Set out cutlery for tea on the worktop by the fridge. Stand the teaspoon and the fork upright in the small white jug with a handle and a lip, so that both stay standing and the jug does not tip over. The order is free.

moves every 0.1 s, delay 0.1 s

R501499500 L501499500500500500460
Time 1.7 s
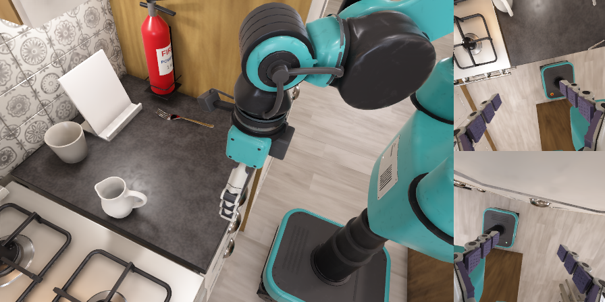C551 R605613471500600500541500591116e653490404 L514602312500600500540500591116e607491314

L502501504500502500460
L504505510500504500460
L508513523500510500460
L512522539500516500460
L515530553500522500460
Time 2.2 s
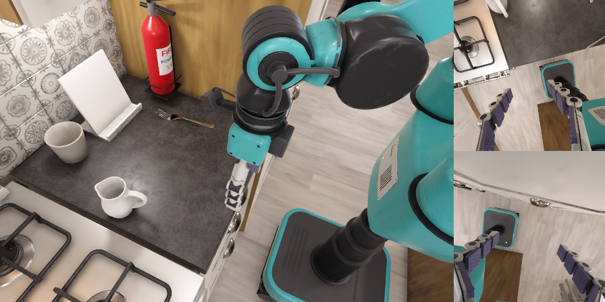C551 R605613471500600500541500591116e653490404 L516605317500600500548500588072e606491315

L518534562500525500460
L519536566501526500475
L520537568501526500500
L520537569501526500500
L520537569501526500500
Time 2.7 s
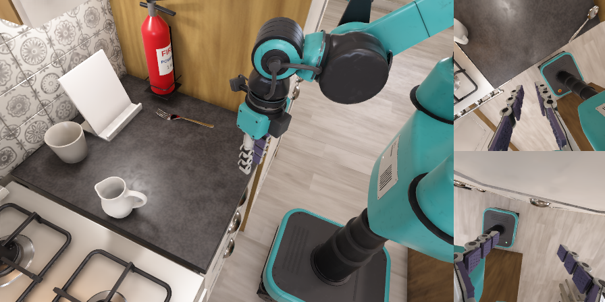C551 R605613471500600500541500591116e653490404 L523620342500600499574501567027e599493321

L520537569501526500500
L520537569501525500500
R501498499 L520537569501525499500
L520538569501526499500
L520539569501526499500
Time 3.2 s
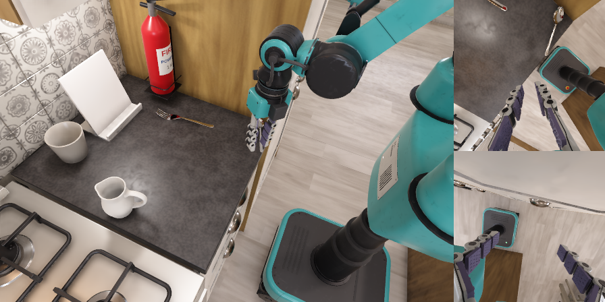C551 R605613471500600500541500591116e653490404 L531635369500600499592501538027e588500335

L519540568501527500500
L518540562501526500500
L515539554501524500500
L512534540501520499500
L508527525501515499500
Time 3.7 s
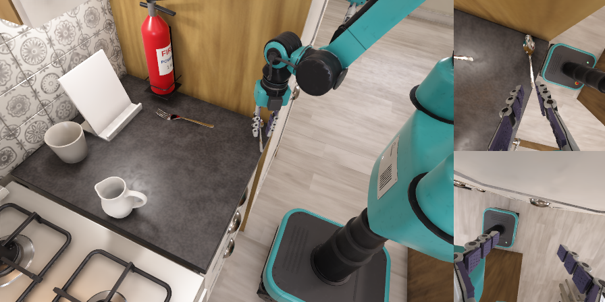C551 R605613471500600500541500591116e653490404 L537650392499600499600501505027e581511353

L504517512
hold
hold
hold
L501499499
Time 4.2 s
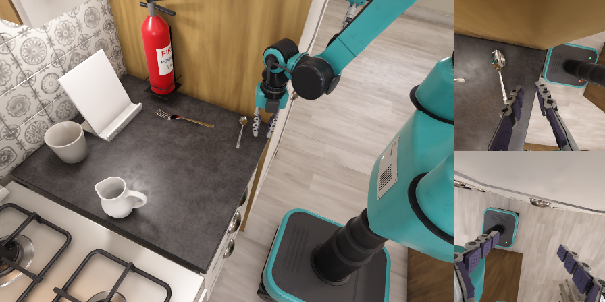C551 R605613471500600500541500591116e653490404 L538655396500600500600500498027e579515357

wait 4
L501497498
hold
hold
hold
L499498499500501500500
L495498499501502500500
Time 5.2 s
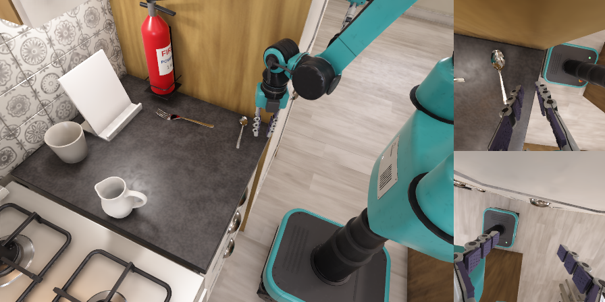C551 R605613471500600500541500591116e653490404 L539655395500600500600500498027e579515357

L489498499503504500500
L479499499507508500500
L469499500510511500500
L463499499511513499500
L464499499511512499500
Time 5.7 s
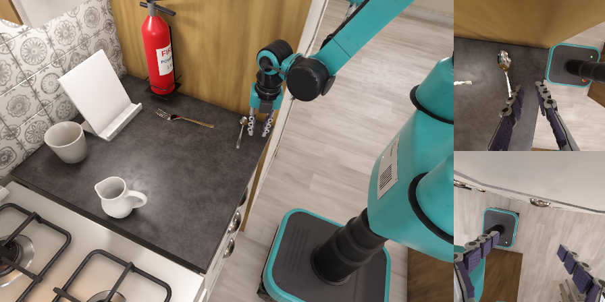C551 R605613471500600500541500591116e653490404 L532655396501600507599500489027e575516354

L471498499509510499500
L480498500507507500500
hold
hold
L499498499
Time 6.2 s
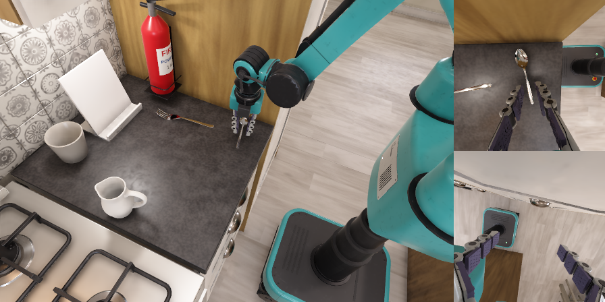C551 R605613471500600500541500591116e654490404 L522655396504599516598500478027e570518351

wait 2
L501500499
L501502499
L501505499500499500500
L500506499
L500507499500498500500
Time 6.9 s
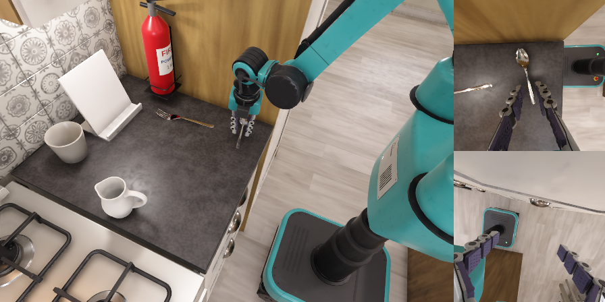C551 R605613471500600500541500591116e653490404 L522656396503599517598500478027e569519351

L500507499
L501507499
L501506499
L501506499
L500506499
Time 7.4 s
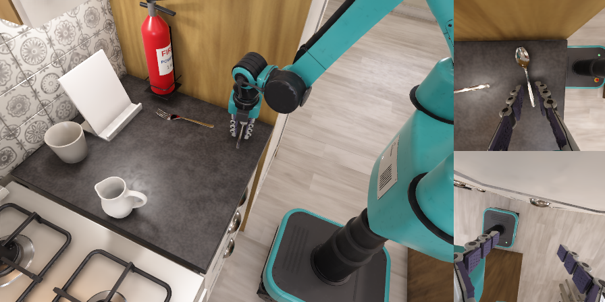C551 R605613471500600500541500591116e653490404 L522659396503599517598500480027e568521352

L500506499
L500507499
L501507499
L501506499
L501498499
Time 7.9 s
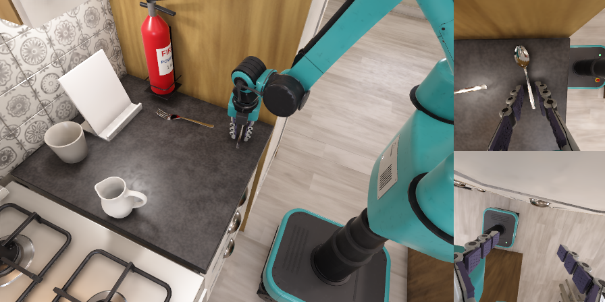C551 R605613471500600500541500591116e653490404 L522661396503599517598500480027e567522353

hold
hold
hold
hold
hold
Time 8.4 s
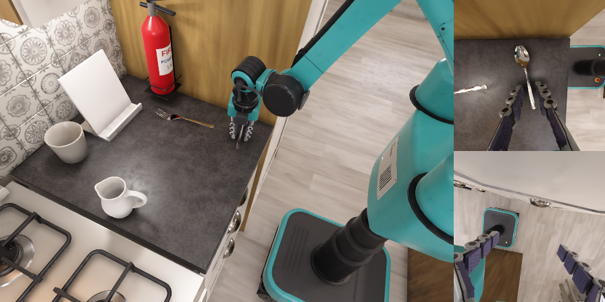C551 R605613471500600500541500591116e653490404 L522661396503599517598500480027e567522353

L501499499501500500474
hold
hold
hold
hold
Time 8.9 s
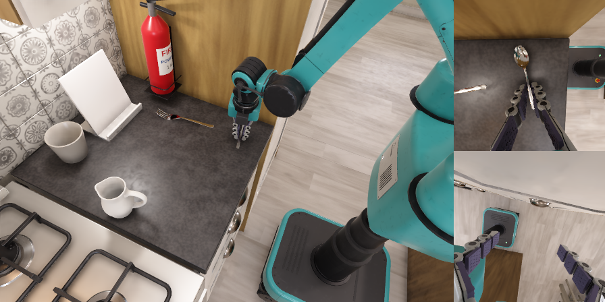C551 R605613471500600500541500591116e653490404 L522661396503598517598500480007e567522353

hold
L500495499
L500489499
L499482496
L498476491
L496474488
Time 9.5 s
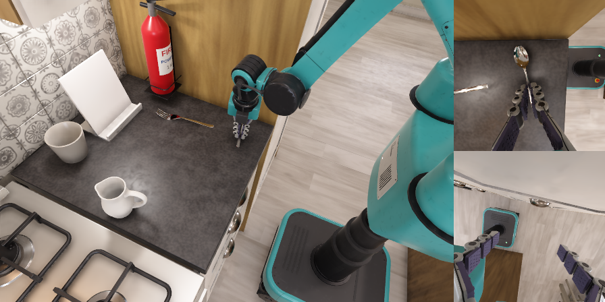C551 R605613471500600500541500591116e653490404 L522658396503598517598500480006e569519351

L495475486
L496481487
L497488491
hold
hold
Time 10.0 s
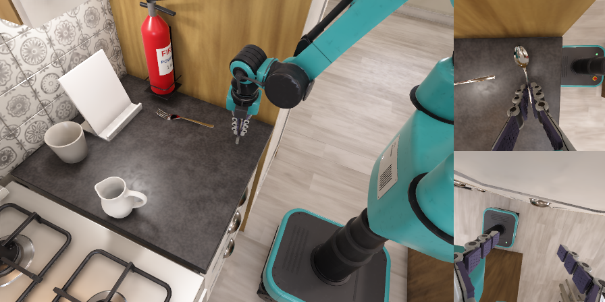C551 R605613471500600500541500591116e653490404 L520651392503598518598500480006e571515347

hold
L498491495498500501500
L494483490495501502500
L485472480489503505500
L475465470483505507500
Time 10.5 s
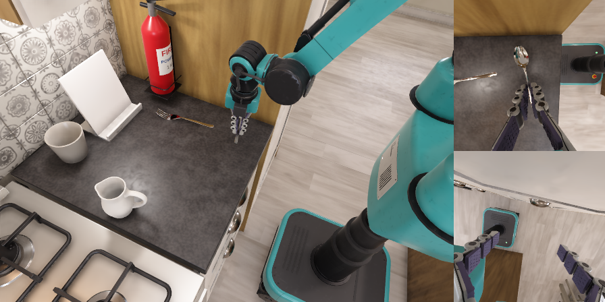C551 R605613471500600500541500591116e653490404 L518647389502599513598501479006e573512346

L464462462479507510500
L455462457476507511500
L450465455475508512500
L447467454474508512500
L445469454473508513500
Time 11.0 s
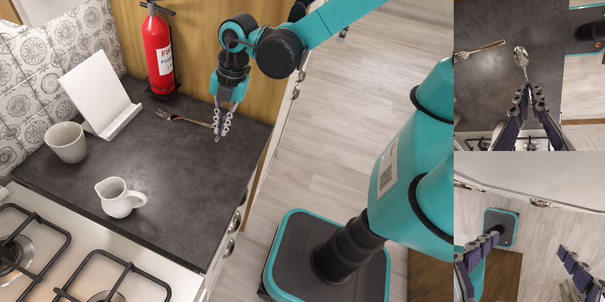C551 R605613471500600500541500591116e653490404 L502634374488598484595506468006e577509343

L444470454473508513500
L443472454473508513500
L443473454474508512500
L443473454474508512500
L443474454473508512500
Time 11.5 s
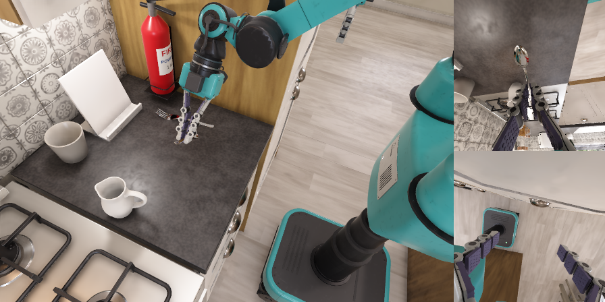C551 R605613471500600500541500591116e654490404 L479623358470584455589508456006e572513344

L443474454473508513500
L443475454473508513500
L443475454473509513500
L445477455473509513500
L450480458474509512500
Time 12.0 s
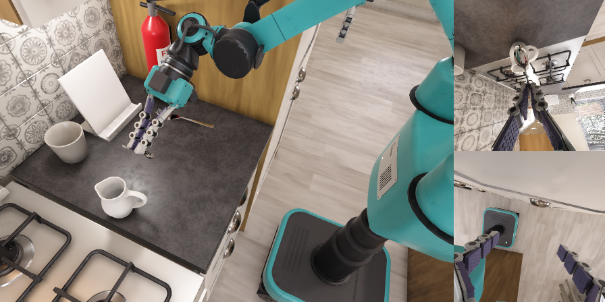C551 R605613471500600500541500591116e654490404 L455613339451555432582504443006e563520344

L457485464476508511500
L468493473481506509500
L479499482487504506500
hold
L496501495
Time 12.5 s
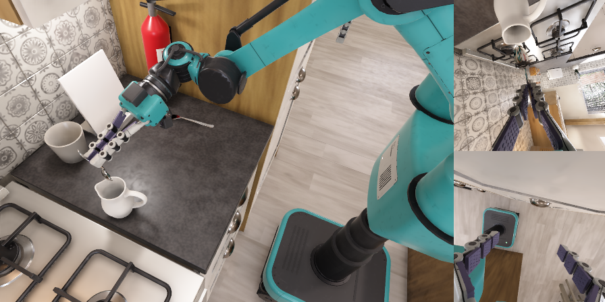C551 R604613471500600500541500591116e654490404 L444611331442535427578500438006e556529344

hold
hold
hold
L500502500
L500507500
L500516500
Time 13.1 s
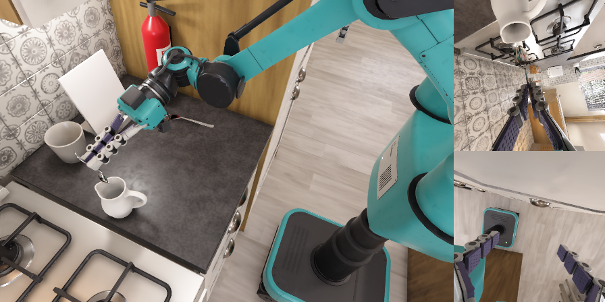C551 R605613471500600500541500591116e654490404 L444613330441534427578500437006e555530344

L501524500
L501533500501500501500
L501538500
L501539499
L501538499
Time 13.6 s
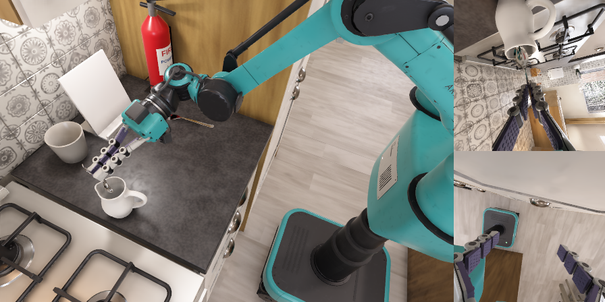C551 R605613471500600500541500591116e654490404 L443625331441534427578501437006e551538346

L501532499
L501527499
L501519499
L501512499
hold
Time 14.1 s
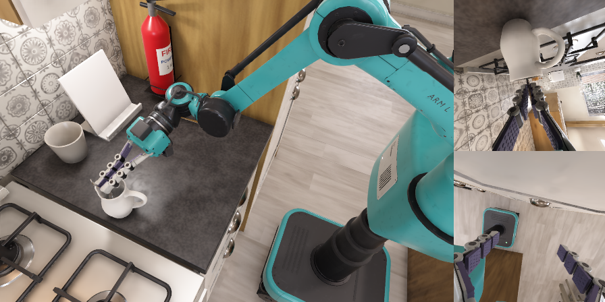C551 R605613471500600500541500591116e654490404 L443636331441534427578501437006e548546348

L501502500500500500517
hold
hold
hold
L501498499
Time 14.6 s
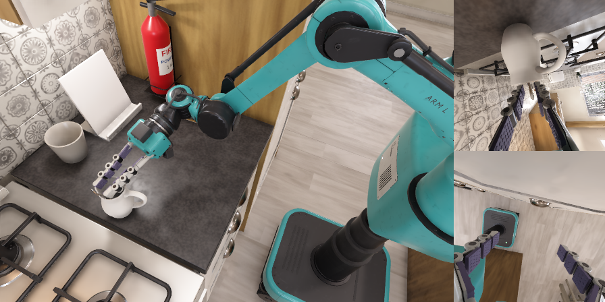C551 R605613471500600500541500591116e654490404 L443637331441534427578501437024e548547348

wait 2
L505492504
L509486511501499500500
L517479522505496502500
L522476530510491504513
L525481536517485506500
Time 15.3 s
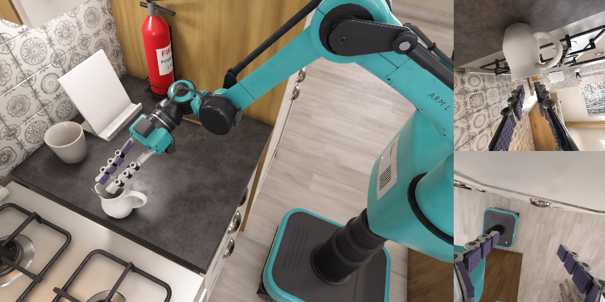C551 R604613471500600500541500591116e654490404 L446633334442536427579503439023e551542350

L525489539522480508500
L524498541525477509500
L522505542526476509500
L522509544527475509500
L521511544527475509500
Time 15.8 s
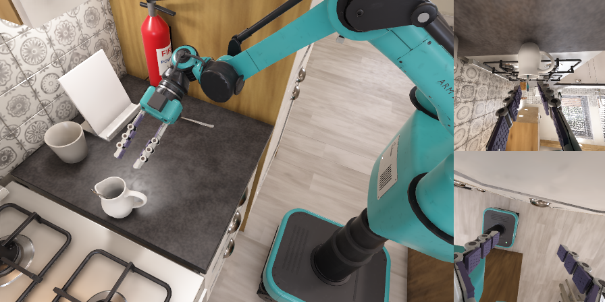C551 R605613471500600500541500591116e654490404 L456631350457553426590526466036e555539355

L521512545527475510500
L520513545527476510500
L520513545527476510500
L520514545528476509500
L520514545528476509500
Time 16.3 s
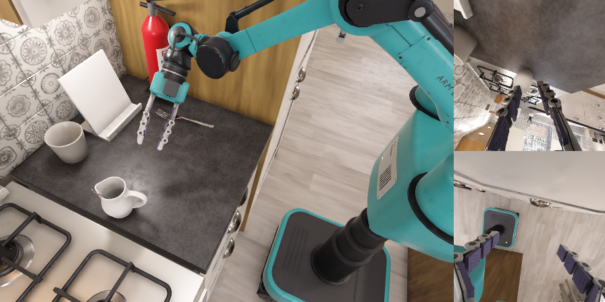C551 R605613471500600500541500591116e654490404 L464636368472573438590542509036e557538358

L520514545528475509500
L519514546528475510500
L519515546528475510500
L518515546528476510500
L518514545528476509500
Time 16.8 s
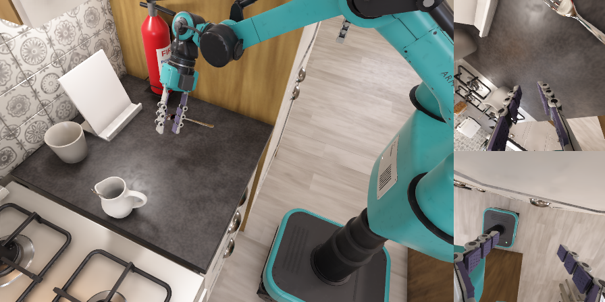C551 R605613471500600500541500591116e654490404 L471642386479589460574541553036e560535359

L517514543528476509500
L517514543528476510500
L516515541528475510500
L516514539528476510500
L513514533526477509500
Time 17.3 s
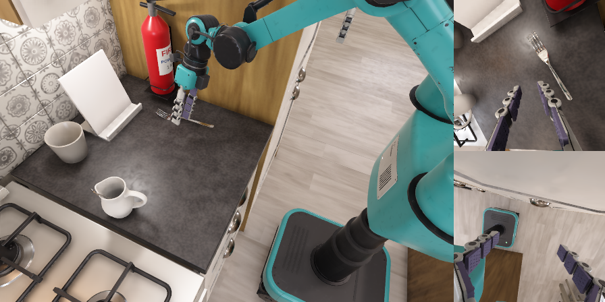C551 R605613471500600500541500591116e654490404 L478649403475596488547523585036e563531359

L511513527523480508500
L507512518518484506500
L505509511513490504500
L502505504507494502500
hold
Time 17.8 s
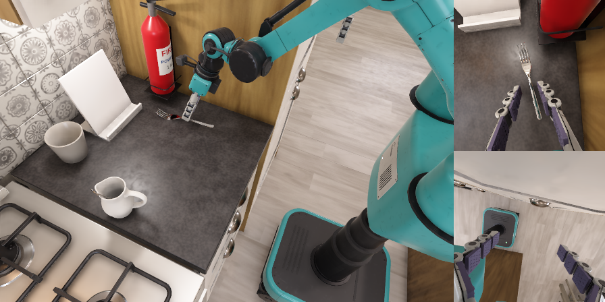C551 R605613471500600500541500591116e654490404 L481654412467594506524502597036e564531360

hold
L501499499501500500500
hold
hold
L500504499
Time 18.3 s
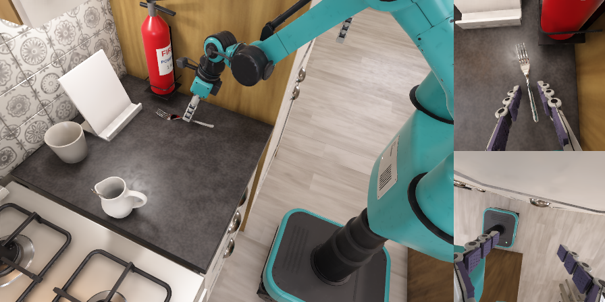C551 R605613471500600500541500591116e654490404 L482655412467594508523500597036e564531360

L500509498
L500513498500499500500
L500514498
L500511499
L501508499
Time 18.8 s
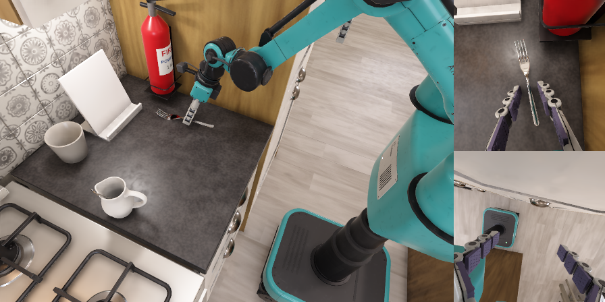C551 R605613471500600500541500591116e654490404 L481660412467594508522500598036e563534361

hold
L501501499
hold
L500499499500500500464
hold
hold
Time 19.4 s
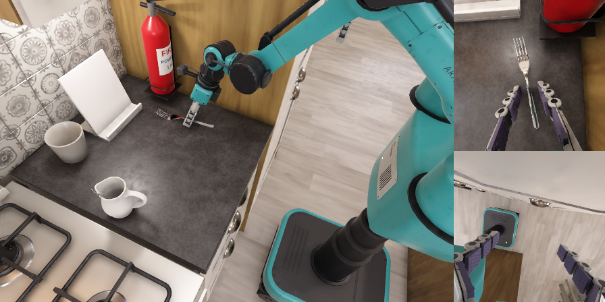C551 R605613471500600500541500591116e654490404 L481661412467594508522500598036e562535361

hold
L501498499
hold
L501497499
L501493499
L501488499
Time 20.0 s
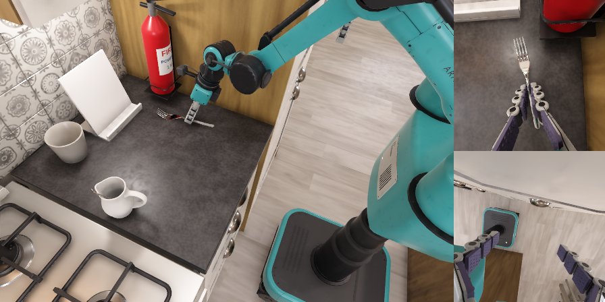C551 R605613471500600500541500591116e654490404 L481661412467594507522500598007e562535361

L501481499
L500476499
L500474499
L500476499
L501483498
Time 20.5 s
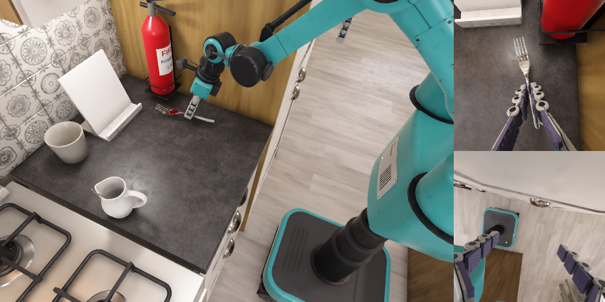C551 R605613471500600500541500591116e654490404 L481654412467594507522500598007e565530359

hold
hold
hold
hold
L500493498498503499500
L500488495494506498500
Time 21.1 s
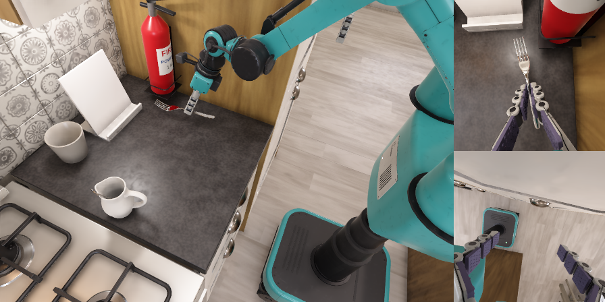C551 R605613471500600500541500591116e654490404 L481651412467594507522500598007e566528359

L499480487488511496500
L498474479482516494500
L496470470478520492500
L494467463475522491500
L492467458474523491500
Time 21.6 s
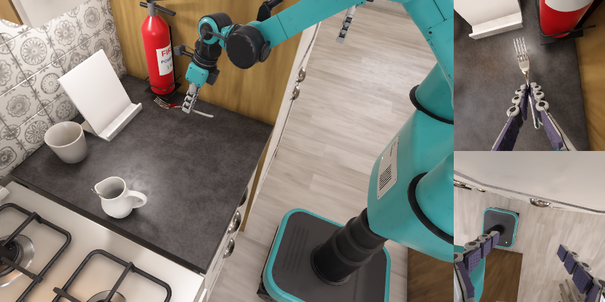C551 R605613471500600500541500591116e654490404 L480643406474596494540516590007e566526357

L491466456474523491500
L489467454474523491500
L488466454474523491500
L486466453474523491500
L485466452473523491500
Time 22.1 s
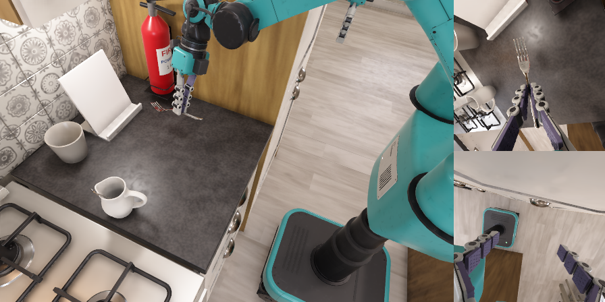C551 R605613471500600500541500591116e654490404 L476630389479593468568537564007e566525355

L484466452474523491500
L483466452474523491500
L482466452474523491500
L481466453474523492500
L480466453474523492500
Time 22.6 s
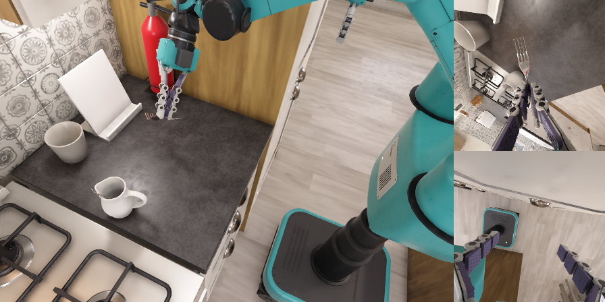C551 R605613471500600500541500591116e654490404 L469618371476580445587543525007e565524353

L479466453474523492500
L478467453473523491500
L478468454473523491500
L477469455473523491500
L476470457474523491500
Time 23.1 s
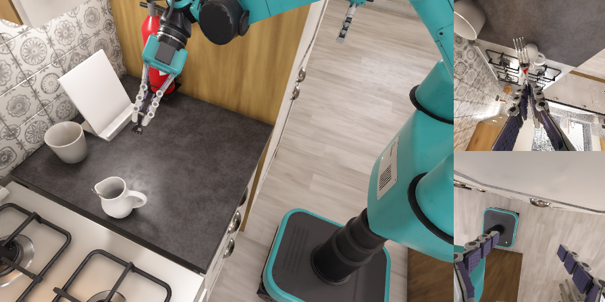C551 R605613471500600500541500591116e654490404 L460606354464561429592534482007e564522349

L476472458474523491500
L476475461474523491500
L479482466475522492500
L482489473478520493500
L488497481483515495500
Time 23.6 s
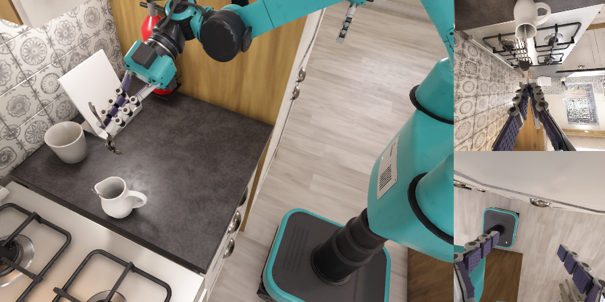C551 R605613471500600500541500591116e654490404 L450597339448541425584511447007e564520344

L493502488489510496500
L497504494494505498500
hold
hold
L501499499
